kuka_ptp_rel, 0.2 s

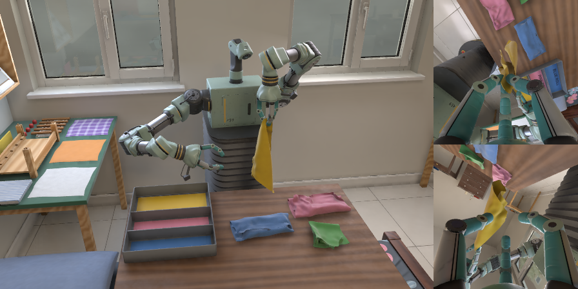R joints 57 58 -46 104 -71 76 13, 466 -155 219, 1 93 -36, -100 1 0, 50, tips 0 -33 146, 29 17 146, -28 17 147. L joints 139 8 -116 70 -78 115 13, 484 35 394, 0 0 -100, 100 -1 0, 0, tips 0 9 148, 6 -5 149, -5 -4 148. Torso joints 239. Base. Camera 1727 -331 973, -88 12 -47, 14 99 -2

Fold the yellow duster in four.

R: GRIP(50.5)
L: GRIP(9.3)
